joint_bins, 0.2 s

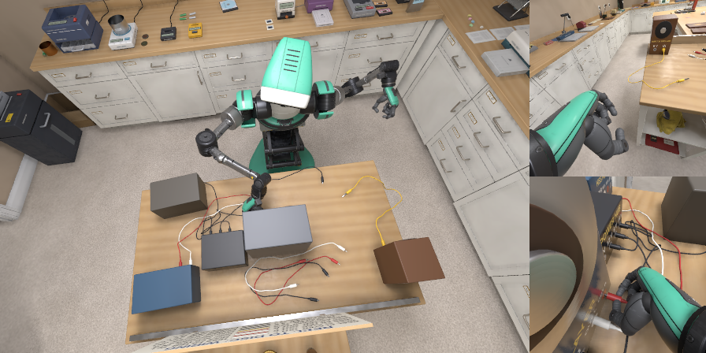R joints 125 42 -97 93 68 -94 154, 673 -210 30, 51 25 -83, 0 -96 -29, 1, tips 18 35 106, 19 56 108, 7 45 63, -10 44 55, -22 42 50. L joints 146 137 -62 131 108 -102 41, 253 453 147, 27 -39 -88, -82 -57 0, 15, tips 17 -26 106, 17 -68 108, 6 -43 74, -10 -40 66, -21 -39 60. Torso joints 101. Base. Camera 968 -143 1110, -43 0 -90, 10 99 -5

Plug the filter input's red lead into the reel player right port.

127 125 129 121 130 129 123 0 128 128 128 128 128 128 128 128 128 128 128 128 128 128 128 128 128 128 128 128 128 128 39 128 128 128 128 128 128 128 128 128 128 128 128 128 128 128 128 128 128 128
